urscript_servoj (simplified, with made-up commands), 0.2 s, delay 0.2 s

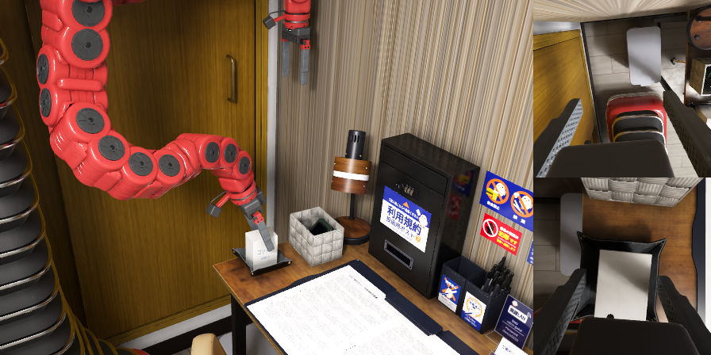R joints -9 -5 22 29 32 -25 31, 460 -205 80, 34 -2 -94, -6 -100 0, 70. L joints 11 31 -15 2 2 -34 19, 706 52 386, 0 0 -100, 0 -100 0, 80. Torso joints 845. Camera -80 -1145 810, 45 77 -46, 87 -50 1
right: servoj([-0.1594, -0.0853, 0.3797, 0.5010, 0.5547, -0.4436, 0.5336])
right: rq_move(32)
left: servoj([0.1966, 0.5473, -0.2651, 0.0331, 0.0363, -0.5881, 0.3391])
left: rq_move(0)
set_torso([0.845])

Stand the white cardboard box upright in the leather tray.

right: servoj([-0.0113, -0.0886, 0.4051, 0.5590, 0.6133, -0.4914, 0.5401])
left: servoj([0.1979, 0.5470, -0.2660, 0.0335, 0.0362, -0.5884, 0.3397])
